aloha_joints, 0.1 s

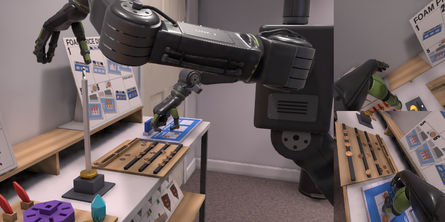R joints 46 65 -59 118 64 -54 10, 434 -215 31, -1 -1 -100, 76 65 -1, 18, tips 17 23 107, 17 70 108, 7 43 71, -10 41 62, -21 39 57. L joints 101 40 -71 91 71 -92 48, 563 190 325, 0 0 -100, -100 0 0, 96, tips 15 12 123, 21 -106 124, 4 -106 125, -13 -107 122, -28 -104 102. Torso joints 356. Base. Camera 45 958 395, 30 -93 -22, -95 -31 1
[1.771, 0.697, -1.243, 1.587, 1.234, -1.605, 0.829, 1.00, 0.015, 0.012, 0.123, 0.021, -0.106, 0.124, 0.004, -0.106, 0.125, -0.013, -0.107, 0.122, -0.028, -0.104, 0.102, 0.807, 1.130, -1.030, 2.061, 1.121, -0.936, 0.172, 0.19, 0.017, 0.023, 0.107, 0.017, 0.070, 0.108, 0.007, 0.043, 0.071, -0.010, 0.041, 0.062, -0.021, 0.039, 0.057, 0.356, 0.000, 0.000, 0.000]

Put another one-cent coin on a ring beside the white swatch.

[1.770, 0.698, -1.243, 1.586, 1.234, -1.604, 0.829, 1.00, 0.015, 0.012, 0.123, 0.021, -0.106, 0.124, 0.004, -0.106, 0.125, -0.013, -0.107, 0.122, -0.028, -0.104, 0.102, 0.814, 1.032, -1.029, 2.174, 0.914, -1.089, 0.484, 0.18, 0.017, 0.024, 0.106, 0.017, 0.070, 0.107, 0.006, 0.043, 0.074, -0.010, 0.041, 0.064, -0.021, 0.039, 0.059, 0.356, 0.000, 0.000, 0.000]
